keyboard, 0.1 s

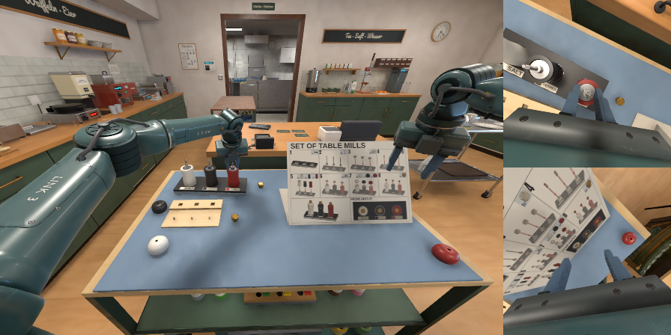R 413 232 381, 10 98 14, 83 0 -56, 62. L -78 336 587, -7 93 36, 98 -1 21, 26. Base. Camera 1311, 0 51 86, 100 0 0

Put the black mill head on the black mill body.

L> d1 r12 s5 q2
